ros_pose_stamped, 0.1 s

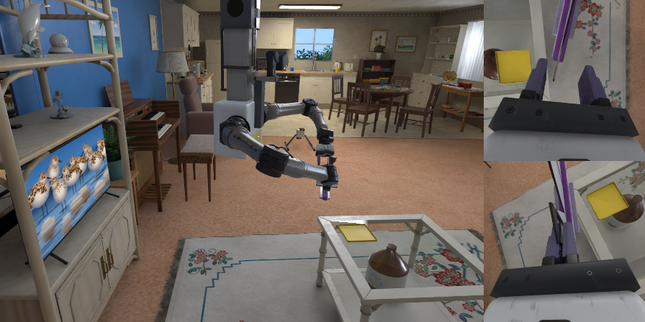R 483 -124 916, -7 81 -58, 100 9 0, 2. L 449 122 930, 12 -68 -72, -98 -18 0, 48. Base. Camera 558 -1575 1539, -31 89 -35, 94 33 1
right_pose: {position: {x: 0.4831, y: -0.1240, z: 0.9157}, orientation: {x: -0.598, y: -0.657, z: -0.310, w: 0.337}}
right_gripper: {position: 0.0020}
left_pose: {position: {x: 0.4490, y: 0.1219, z: 0.9298}, orientation: {x: 0.712, y: -0.594, z: 0.286, w: 0.240}}
left_gripper: {position: 0.0484}
base: {forward: 0.0000, left: 0.0000, turn_left: 0.000}

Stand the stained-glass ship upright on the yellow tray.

right_pose: {position: {x: 0.4848, y: -0.1043, z: 0.9028}, orientation: {x: -0.578, y: -0.675, z: -0.300, w: 0.346}}
right_gripper: {position: 0.0003}
left_pose: {position: {x: 0.4501, y: 0.1153, z: 0.9308}, orientation: {x: 0.707, y: -0.600, z: 0.284, w: 0.243}}
base: {forward: 0.0000, left: 0.0001, turn_left: 0.000}
